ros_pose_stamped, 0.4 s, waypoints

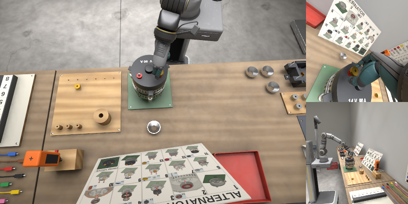R 489 -97 190, -2 0 -100, 95 -30 -2, 18, tips 12 18 104, 13 61 105, 6 37 58. Base. Camera 781 -99 674, -35 -2 -94, -9 100 1
pose: {position: {x: 0.4888, y: -0.0972, z: 0.1903}, orientation: {x: -0.807, y: -0.591, z: 0.010, w: 0.006}}
gripper: {position: 0.0181}
thumb: {thumb_x: 0.0120, thumb_y: 0.0183, thumb_z: 0.1038}
index: {index_x: 0.0126, index_y: 0.0609, index_z: 0.1048}
middle: {middle_x: 0.0058, middle_y: 0.0371, middle_z: 0.0584}
base: {forward: 0.0000, left: 0.0000, turn_left: 0.000}

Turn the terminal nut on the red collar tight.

pose: {position: {x: 0.4907, y: -0.0977, z: 0.1912}, orientation: {x: -0.548, y: -0.837, z: 0.009, w: 0.003}}
gripper: {position: 0.0178}
thumb: {thumb_x: 0.0121, thumb_y: 0.0180, thumb_z: 0.1038}
index: {index_x: 0.0127, index_y: 0.0602, index_z: 0.1047}
middle: {middle_x: 0.0058, middle_y: 0.0364, middle_z: 0.0598}
base: {forward: 0.0001, left: 0.0001, turn_left: 0.000}
